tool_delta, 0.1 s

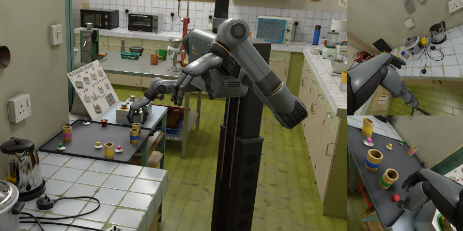R -149 730 1949, -1 100 0, -96 -1 -30, 35, tips 17 21 123, 26 72 125, 6 73 124, -13 40 67. L 76 333 1118, 0 100 0, 92 0 38, 96, tips 17 13 122, 29 -106 123, 6 -107 125, -18 -107 121. Base. Camera 791, 2 33 94, 100 -5 0

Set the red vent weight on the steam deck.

R506496506500501499502t500498500i500501500m500501500r500500500 L501500500
